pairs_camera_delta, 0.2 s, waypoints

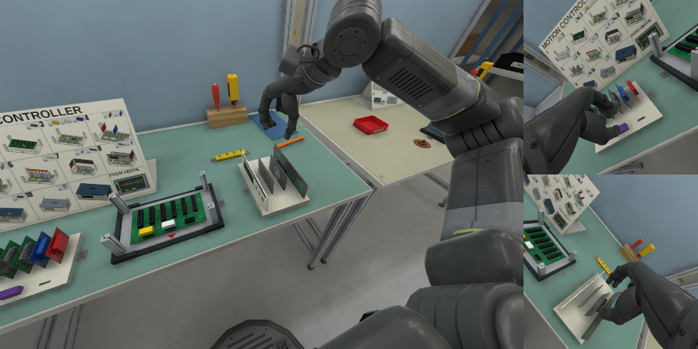R 37 -107 441, -3 71 70, -68 -53 51, 46, tips 15 16 124, 24 77 125, 6 78 125, -10 40 66, -21 40 60. L -533 211 370, -5 65 76, 38 71 -59, 21, tips 15 -29 124, 24 -65 125, 6 -65 125, -10 -40 66, -21 -39 60. Base. Camera 503, 2 -71 -70

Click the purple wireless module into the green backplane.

R: position x=+0 y=+0 z=+0 grip=-1 thumb thumb_x=+0 thumb_y=+0 thumb_z=+0 index index_x=+0 index_y=+0 index_z=+0 middle middle_x=+0 middle_y=+0 middle_z=+0 ring ring_x=+0 ring_y=+0 ring_z=-1 little little_x=+0 little_y=+0 little_z=+0 | L: position x=-14 y=+24 z=+13 rotation rx=+0.4 ry=-0.3 rz=+0.3 grip=+1 thumb thumb_x=+0 thumb_y=+0 thumb_z=+0 index index_x=+0 index_y=+0 index_z=+0 middle middle_x=+0 middle_y=+0 middle_z=+0 ring ring_x=+0 ring_y=+0 ring_z=+0 little little_x=+0 little_y=+0 little_z=+0 | base forward=+0 left=+0 turn_left=+0.0
